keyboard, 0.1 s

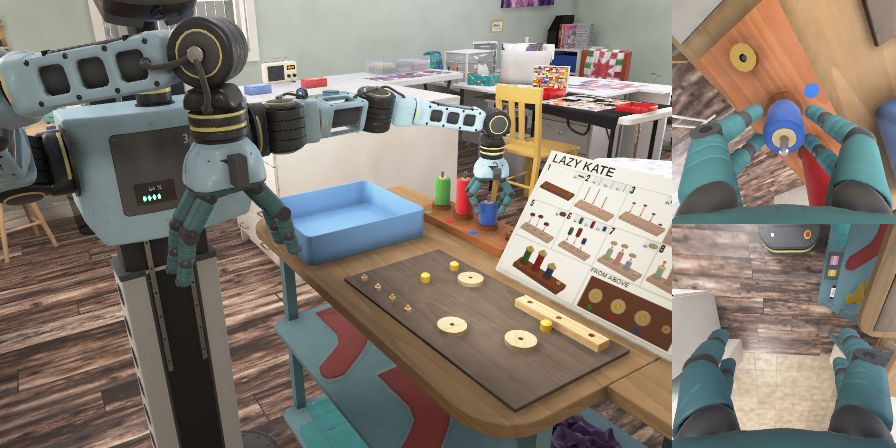R -128 254 557, 0 100 0, 85 0 53, 112, tips 19 -66 131, 19 66 131, -19 66 131, -19 -66 131. L 375 498 1313, 0 100 0, -99 0 10, 43, tips 19 30 131, 19 -29 131, -19 -29 131, -19 29 131. Base. Camera 1408, -2 37 93, 100 5 0

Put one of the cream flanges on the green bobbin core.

L> z2
